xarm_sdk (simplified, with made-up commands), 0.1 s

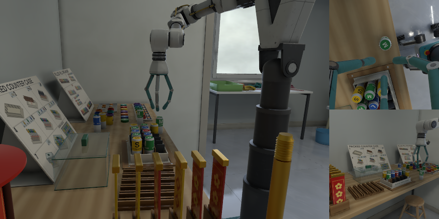R 387 -257 133, 0 1 -100, -66 75 0, 41, tips 0 -27 200, 23 13 199, -23 13 199. Base. Camera 619 742 349, -25 -95 -21, -97 25 2
arm.set_servo_cartesian([386.6, -257.4, 133.3, 179.8, 0.2, -138.8])
arm.set_gripper_position(197)
arm.move_thumb(0.0, -27.0, 199.6)
arm.move_index(23.2, 13.2, 199.4)
arm.move_middle(-22.9, 13.1, 199.2)
base.move(0.0, 0.0, 0.0)

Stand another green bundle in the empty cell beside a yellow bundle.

arm.set_servo_cartesian([371.8, -292.4, 116.1, 180.0, -0.1, -138.8])
arm.move_thumb(0.0, -27.2, 199.7)
arm.move_index(23.3, 13.4, 199.3)
arm.move_middle(-22.9, 13.3, 199.2)
base.move(0.0, 0.2, 0.0)
